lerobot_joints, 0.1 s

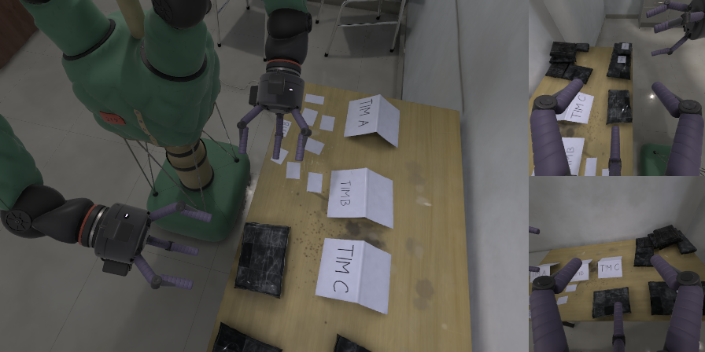R joints -32 51 27 65 83 45 29, 504 383 348, -7 95 -31, 91 19 36, 102. L joints 73 -24 30 134 98 50 48, 312 452 355, 87 9 -49, 31 -87 38, 102. Torso joints 256. Camera 587 511 825, -45 -12 -89, -25 97 0
{"right_j1.pos": -31.9, "right_j2.pos": 51.3, "right_j3.pos": 26.8, "right_j4.pos": 64.6, "right_j5.pos": 82.6, "right_j6.pos": 45.4, "right_j7.pos": 28.9, "right_grip.pos": 100, "left_j1.pos": 72.9, "left_j2.pos": -24.0, "left_j3.pos": 29.9, "left_j4.pos": 134.2, "left_j5.pos": 98.0, "left_j6.pos": 49.6, "left_j7.pos": 48.2, "left_grip.pos": 100, "t1.pos": 256.0}

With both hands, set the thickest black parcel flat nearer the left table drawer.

{"right_j1.pos": -36.4, "right_j2.pos": 64.9, "right_j3.pos": 17.0, "right_j4.pos": 50.5, "right_j5.pos": 71.4, "right_j6.pos": 47.5, "right_j7.pos": 37.9, "right_grip.pos": 100, "left_j1.pos": 68.6, "left_j2.pos": -23.8, "left_j3.pos": 28.9, "left_j4.pos": 133.8, "left_j5.pos": 100.2, "left_j6.pos": 46.4, "left_j7.pos": 51.8, "left_grip.pos": 100, "t1.pos": 256.0}
